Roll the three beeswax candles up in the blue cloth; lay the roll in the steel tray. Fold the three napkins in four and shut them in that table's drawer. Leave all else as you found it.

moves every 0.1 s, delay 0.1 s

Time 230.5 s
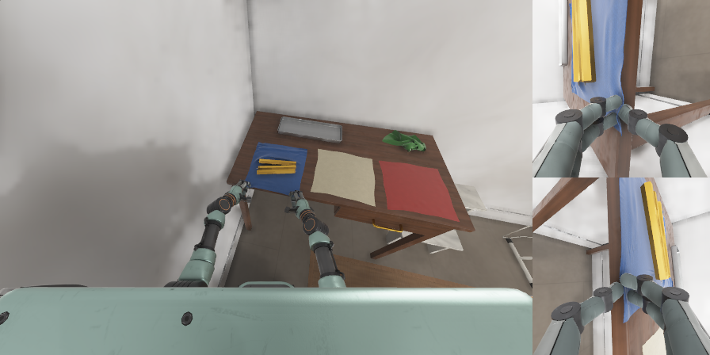C554 R531688356477550584513416553000t500494643i512507646m488514647e547629233 L475687369535555576488583445000t500504644i512493647m488490647e450628250 E500555

R499501496t500502499i500498499m500492498
Rt500503499i500497499 L500500498
R499500497t500504499i500496499m500490497 L500499498t500496498i500506498m500507498
R499499498t500504498i500496498m500489496 L500498498t500495498
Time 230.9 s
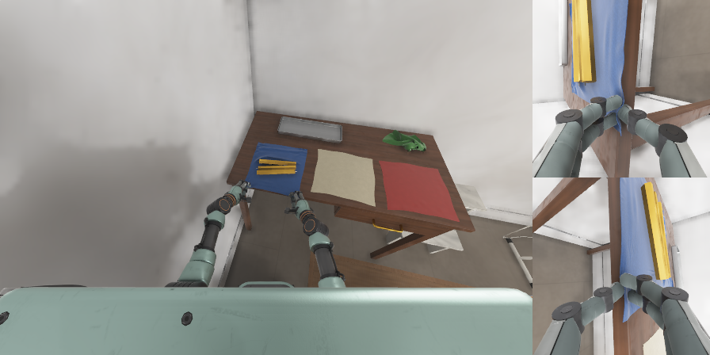C554 R531688355477550584513416553000t500495643i512506645m488514647e547628232 L475687369535555576488583445000t500504644i512493647m488490647e450628250 E500555

R499497498t500505498i500495498m500489496 L500497499t500494497i500506497m500507497
R500496498t500506497i500494497m500489496 L499495499t500493497i500507497m500507497
R500494498m500490496 L499493499m500507497
R500493499t500507497i500493497 L500493499t500495498i500505498m500506498
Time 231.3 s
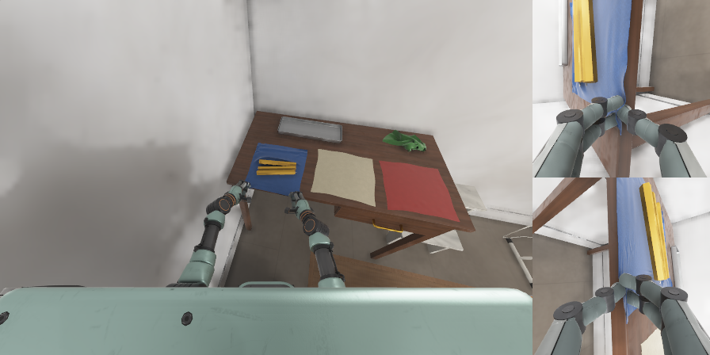C554 R531687354477550583513417554000t500497643i512506645m488508646e547628231 L474686368535555576488583445000t500503644i512494646m488492646e451628249 E500555

R500492499t500508496i500492497m500492496 L500493499
R500492500499500500500m500491497 L500493500
R499492500496500500500t500509495i500491496m500491496 L501492501497501500500
R500492502494501501500t500510495i500491496m500490496 L501492501494501501500
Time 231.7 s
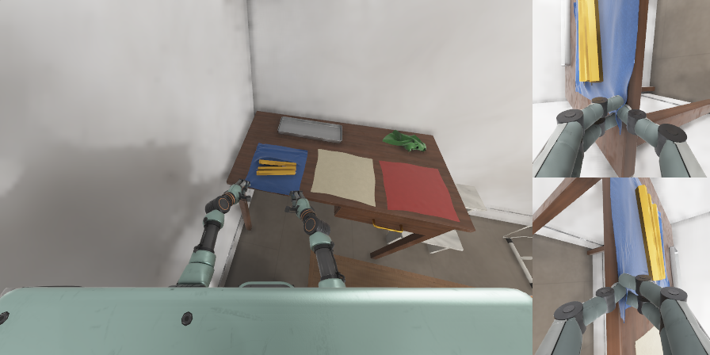C554 R531684355477552582512418555000t500497643i512505645m488507646e546628231 L475683369535556575488582444000t500504644i512494646m488492647e451628249 E500555

R501491503493501501500i500491496 L501491503493500502500
R501491504493501501500 L501492504493500502500
R501490505493501501500 L501491505493501501500
R501490506493501501500 L501490505493501501500
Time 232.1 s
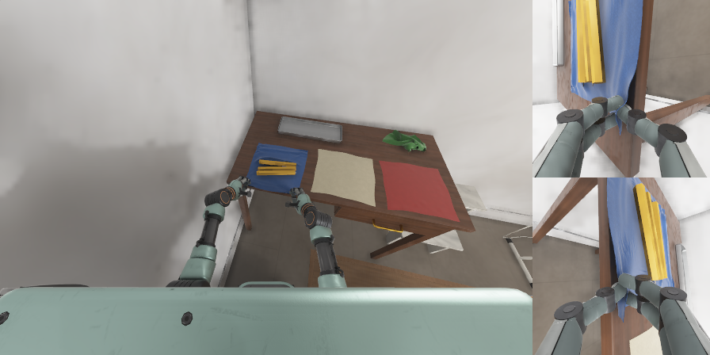C554 R531680357477561576515425565000t500497643i512505645m488507646e545628234 L475679370535565567485575435000t500504644i512494646m488492647e452627253 E500555

R502490506493501500500 L501491506494500502500
R502490506493501500500 L501491506494500502500
R502491506494501501500 L502491506494501501500
R501491506495501501500 L502491505495501501500
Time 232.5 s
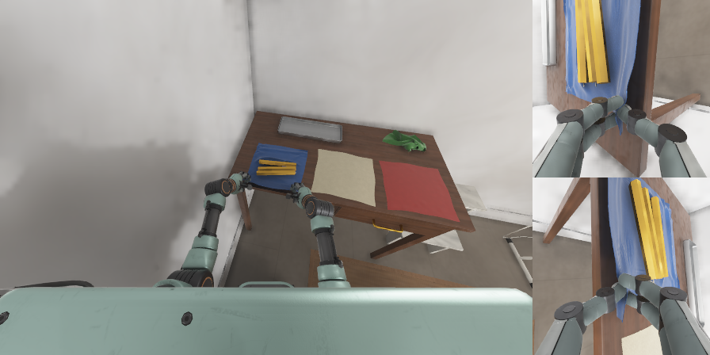C554 R532676359478568570516432572000t500497643i512505645m488507646e545628239 L476676373534572561483568428000t500504644i512494646m488492647e453626258 E500555

R501491505495501500500 L501492505495500501500
R501491505495501500500 L501492504495500501500
R501494504496500501500 L501493503496500501500
R501495503497500501500 L501495503497500501500
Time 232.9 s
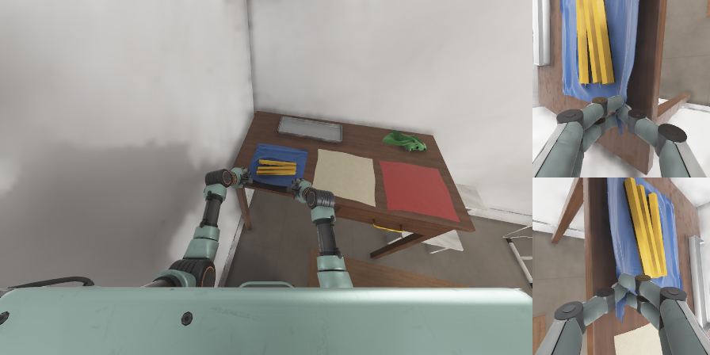C555 R533673362478573565518438576000t500497643i512505645m488507646e546628244 L476673375533577555482562424000t500504644i512494646m488492647e454624263 E500555

R501497501 L501497501
hold
hold
hold
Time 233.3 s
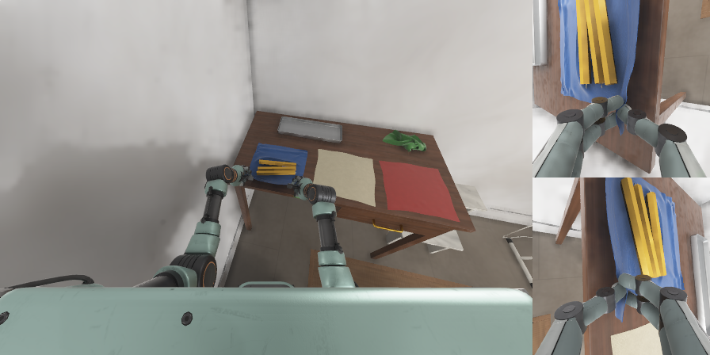C555 R533673362478574564518439577000t500497643i512505645m488507646e546628245 L476673376532578554482561423000t500504644i512494646m488492647e454624264 E500555

B503499500
B512497500
B526494500
B539492500
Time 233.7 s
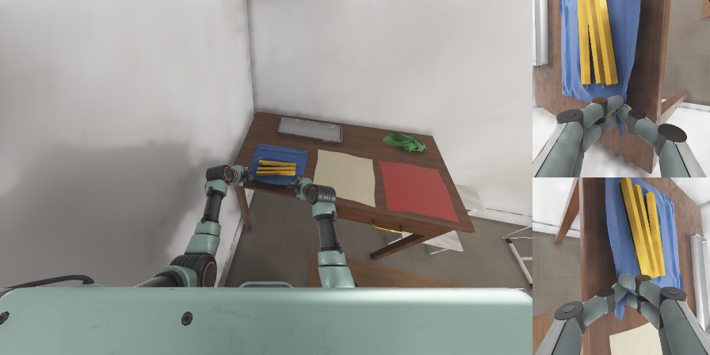C554 R533672364478573564518438577000t500497643i512505645m488507646e547628248 L477672377532577555482562423000t500504644i512494646m488492647e454624267 E500555

B549490500
B554488500
B554488500
B549489500
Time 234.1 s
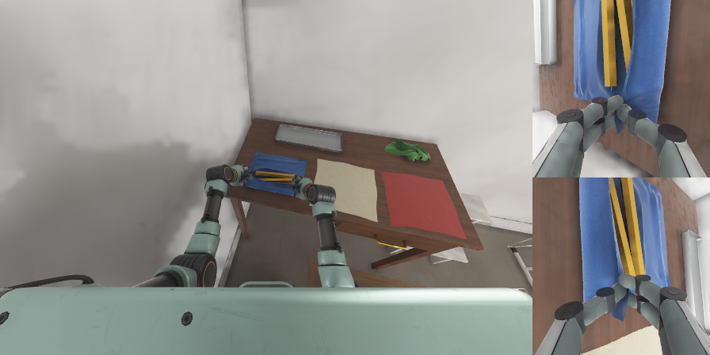C555 R533673362478574564518439577000t500497643i512505645m488507646e547628248 L476673376532578554482561423000t500504644i512494646m488492647e455624267 E500555

B541491500
B528493500
B513497500
hold
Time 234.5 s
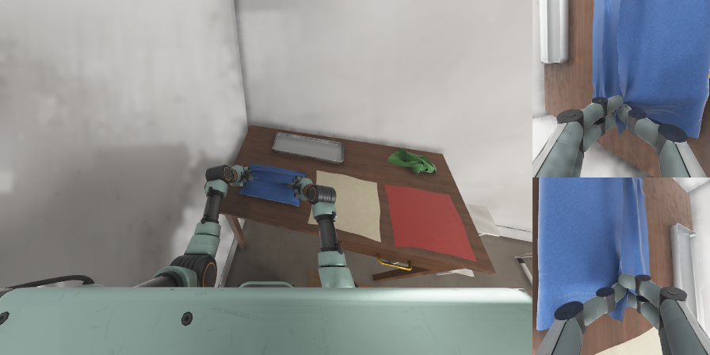C555 R533673361478574563518439577000t500497643i512505645m488507646e545628242 L476673374532578554482561423000t500504644i512494646m488492647e453624261 E500555

hold
hold
hold
hold
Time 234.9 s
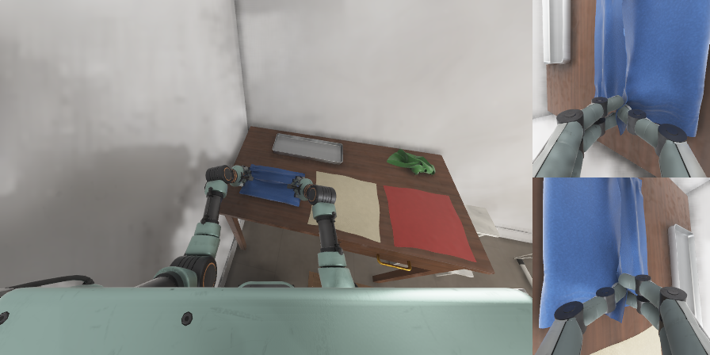C554 R533672363478574564518439577000t500497643i512505645m488507646e546628246 L477672376532577554482561423000t500504644i512494646m488492647e454624266 E500555

hold
hold
L499498497
hold
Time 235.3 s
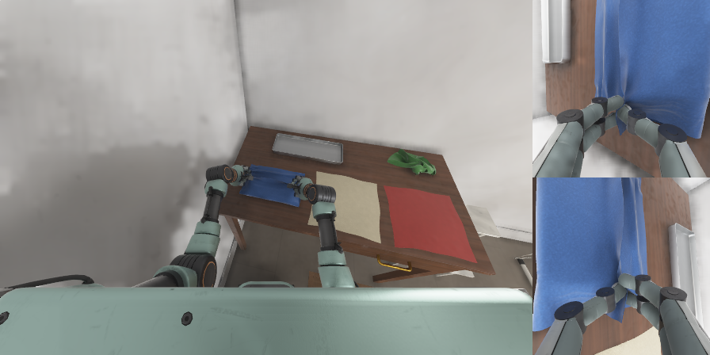C555 R533673362478574564518439577000t500497643i512505645m488507646e546628245 L476673375532578554482561423000t500504644i512494646m488492647e454624264 E500555

hold
hold
R501500503498500500500 L501500502498500500500
R502500504496501500500 L501500504496500500500
